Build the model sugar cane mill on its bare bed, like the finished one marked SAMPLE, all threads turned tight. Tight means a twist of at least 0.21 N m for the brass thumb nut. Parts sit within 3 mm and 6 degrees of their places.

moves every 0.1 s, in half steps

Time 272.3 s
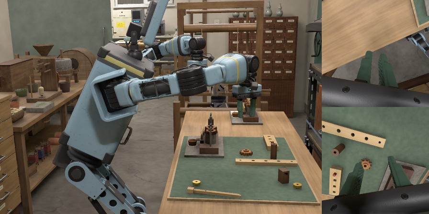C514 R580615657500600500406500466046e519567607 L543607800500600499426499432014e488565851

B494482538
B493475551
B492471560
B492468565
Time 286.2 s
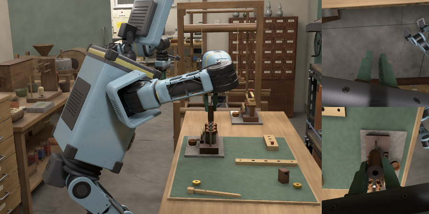C514 R546617686501600500401501488025e547564609 L498607807500600499458499409014e426565832

R497524500
hold
R500502500
hold
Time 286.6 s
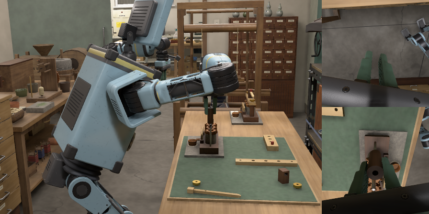C514 R546619686500600500401500488025e548565609 L498606807500600499458500409014e426565832

hold
hold
R501504498
R501508498
R501512498
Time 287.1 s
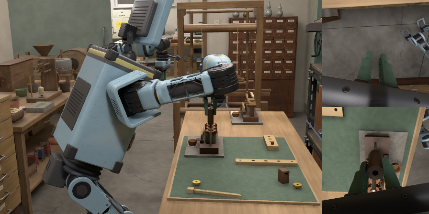C514 R547620686500600500401500488025e548566608 L498606807500600499458500409014e426565832

R500514500
R500510500
hold
hold
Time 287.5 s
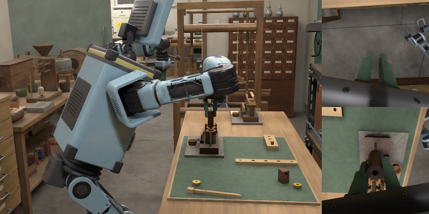C514 R547622686500600500401500488025e548567608 L498606807500600499458500409014e426565832

R500516500
R500536500e503512503
R502558501e505516504
R500572500
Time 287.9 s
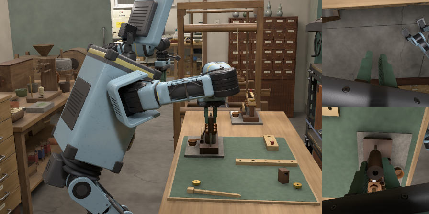C514 R547631686500600500401500488025e549569609 L498606807500600499458500409014e426565832

R500576500
R500570500
R500554500
R500534500
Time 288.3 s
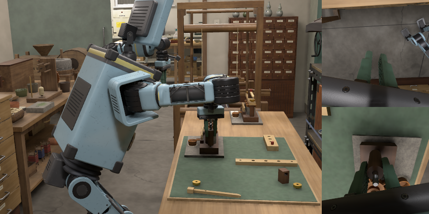C514 R546645686500600500401500488025e550577610 L498606807500600499458500409014e426565832

R500516500
hold
hold
R500502500500500500513
hold
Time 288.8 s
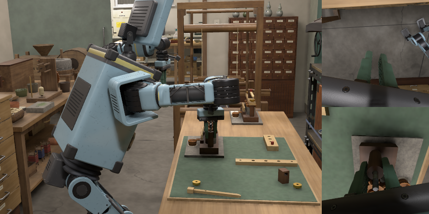C514 R546646686500600500401500488030e550578610 L498606807500600499458500409014e426565832

R500500500
hold
R500486500
R500462500
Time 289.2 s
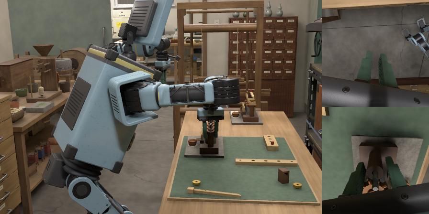C514 R546645686500600500401500488038e550577610 L498607807500600499458500409014e426565832

R500442500
R500430500e494464498
R505430497499498502500e491462492
R516434490499492502500
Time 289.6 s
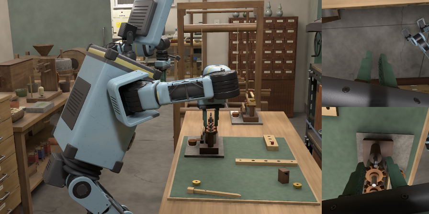C514 R547631686500600500401500488038e549570608 L498606807500600499458500409014e426565832

R528460482500482500503
R541494477500470500500
R548520472500464500505
R553532469500464500500
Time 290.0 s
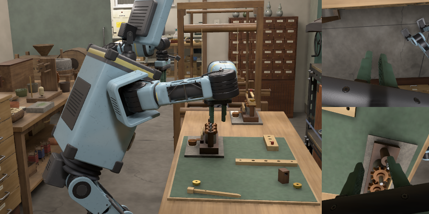C514 R555628681500600500405500468044e547571604 L498606807500600499458500409014e426565832

R554536468500464500500
R551536468500462500500
R554536468500462500505
R554536468500462500500
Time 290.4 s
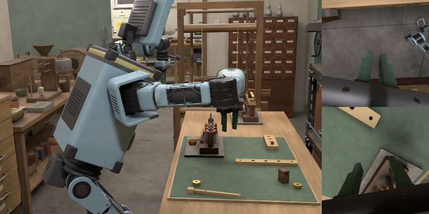C514 R567636674500600500418500443049e546577599 L498606807500600499458500409014e426565832

R553536469500462500500e496512489
R553536469501462498500
R554534468501464498505
R554536468500464500500
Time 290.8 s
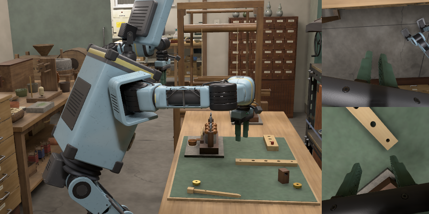C514 R579644667500600500437500422054e546580597 L498606807500600499458500409014e426565832

R555536470500462500500
R555536470500462497500
R554534468500462497505
R554534468500462500500
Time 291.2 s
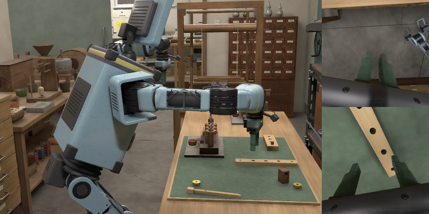C514 R591652660500600500462500408059e546584598 L498606807500600499458500409014e426565832

R548530472500466500500
R537524479501474498500
R526516485501482498500
R515508492498490499500
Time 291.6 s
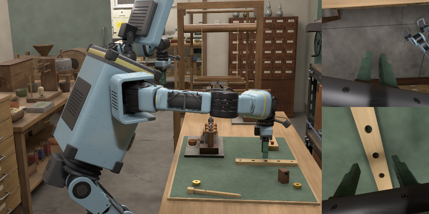C514 R600657655500600501482501402059e547587599 L498606807500600499458500409014e426565832

R505504497498496499500
hold
R500500500500500500500
R500500500
hold
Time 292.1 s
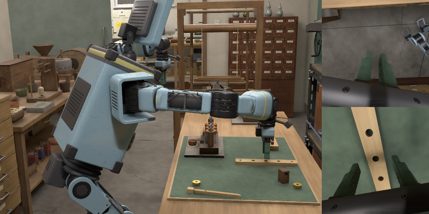C514 R600658654500600500484500401059e547587600 L498606807500600499458500409014e426565832

R500512500
R500534500
R500544500e503510508
R501536498
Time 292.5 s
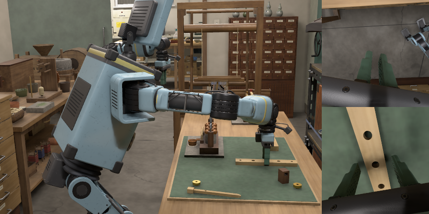C514 R600665654500600500484500401059e547589601 L498606807500600499458500409014e426565832

R500522500
hold
hold
R500498500500498500460
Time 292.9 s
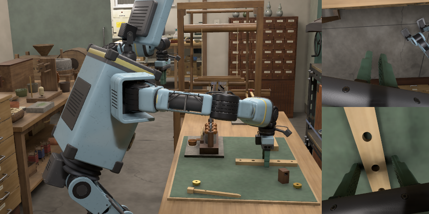C514 R600667654500600500484500401059e548590601 L498606807500600499458500409014e426565832

R500500500500500500460
R500500500500500500460
R500500500500500500460
R500500500502500501490
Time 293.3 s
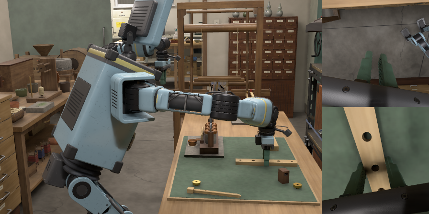C514 R600667654500600500484500401036e548590601 L498606807500600499458500409014e426565832

R500500500500500500490
R500496500500500500490
R500474500
R500448500
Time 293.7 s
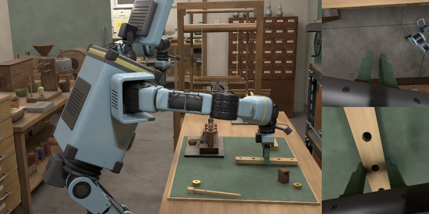C514 R600663654500600501484501401036e547589601 L498607807500600499458499409014e426565832

R499420502
R497402503
R490398512
R478404523499502502500
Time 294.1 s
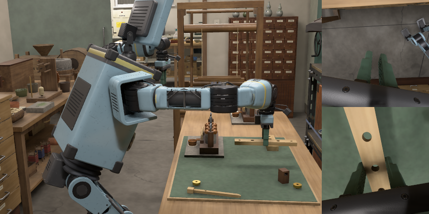C514 R599642656500600501484501401036e546582599 L498606807500600499458500409014e426565832

R475430529499516502500
R474456530500530500500e500474506
R470470535500536500500
R467474538500538500500
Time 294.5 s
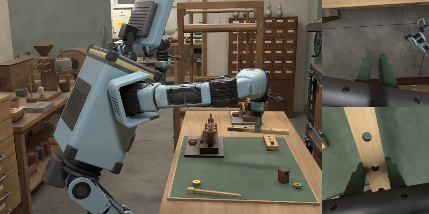C514 R592632663501600500462500407036e547576600 L498606807500600499458499409014e426566832

R463480542500538500500
R460486547499538502500
R458486549502536501500
R460486547502536501500
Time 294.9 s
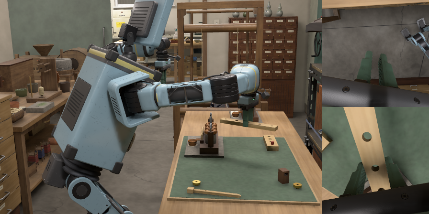C514 R584629673500600501438500422036e548574604 L498606807500600499458500409014e426565832

R460486547500538500500
R458486549500538500500
R458486549500538500500e506482529
R460488547500538500500e505478531
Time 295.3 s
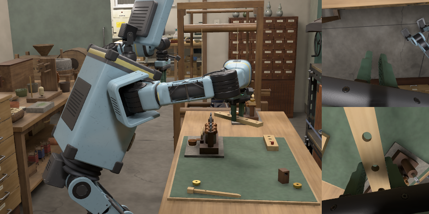C514 R574625684500600500418500443036e549571610 L498606807500600499458500409014e426565832

R458488549500536500500
R458488549500536500500
R458484549500538500500
R458486549502538501500
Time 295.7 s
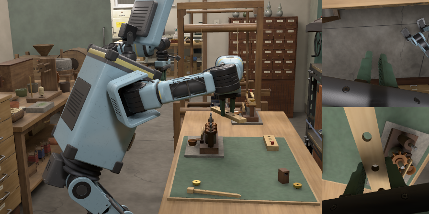C514 R565623695500600500405500468036e551567617 L498607807500600499458500409014e426565832

R458486549502538501500
R460486547500536500500
R460486547500536500500
R460488547500536500500e498478546
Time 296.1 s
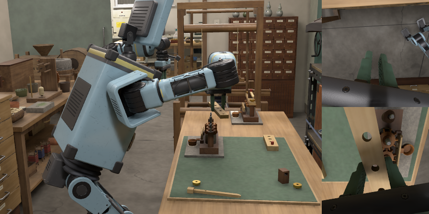C514 R556620705500600501400500496036e551564626 L498606807500600499458500409014e426565832

R463502542500536500500
R470516535500532500500
R480532523500518500500
R491538511
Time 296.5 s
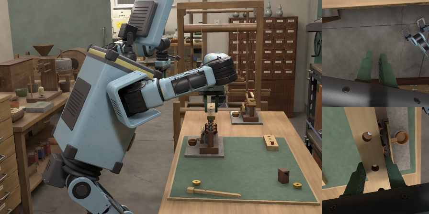C514 R550625712500600500401500514036e551563634 L498606807500600499458500409014e426565832

R497526503
R500508500
hold
hold
R500504500
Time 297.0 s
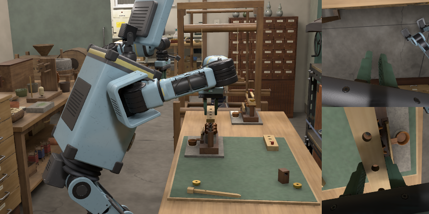C514 R550627712500600500401500514036e552565635 L498606807500600499458500409014e426565832

R500510500500502500500
R500516500
R500520500
R500530500
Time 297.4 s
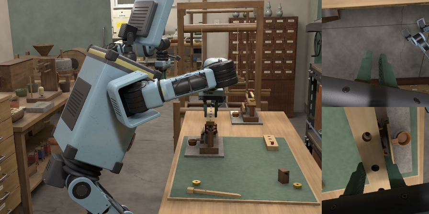C514 R550630712500600500401500515036e552566635 L498606807500600499458500409014e426565832

R500542500
R500540500
R500528500
R500514500
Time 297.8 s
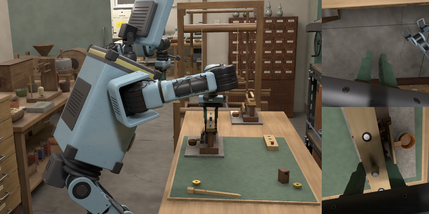C514 R550638712500600500401500515036e553571635 L498607807500600499458499409014e426565832

hold
hold
R500500500500500500512
hold
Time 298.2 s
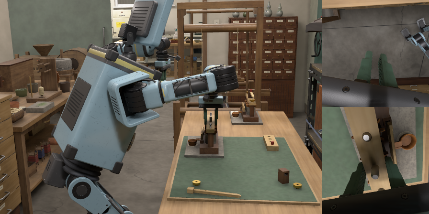C514 R550638712500600501401500515038e553571635 L498606807500600499458500409014e426565832

hold
hold
R500496500
R500474500e497482497
